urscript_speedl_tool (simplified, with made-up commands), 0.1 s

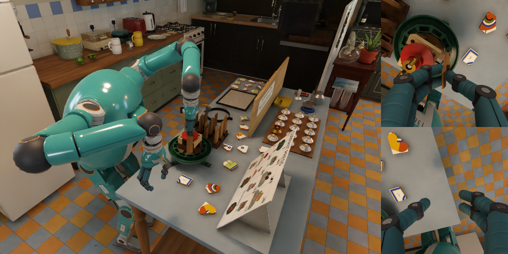R -113 619 571, 0 100 0, -71 0 -71, 45, tips 0 -32 145, 12 31 147, -12 31 147. L 4 596 832, -1 100 6, -1 6 -100, 0, tips 0 8 144, 12 -9 146, -12 -8 146. Base. Camera 803, 1 57 82, 100 -1 0

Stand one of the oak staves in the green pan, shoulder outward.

right: speedl(in_tool([0.000, 0.000, 0.000, 0.00, 0.00, 0.00]), a=5)
right: rq_move(164)
right: set_thumb([0.000, 0.000, 0.000])
right: set_index([0.000, 0.000, 0.000])
right: set_middle([0.000, 0.000, 0.000])
left: speedl(in_tool([-0.003, 0.003, 0.012, 0.00, 0.00, 0.00]), a=5)
left: rq_move(255)
left: set_thumb([0.000, 0.000, 0.000])
left: set_index([0.000, 0.000, 0.000])
left: set_middle([0.000, 0.000, 0.000])
set_base([0.000, 0.000, 0.00])
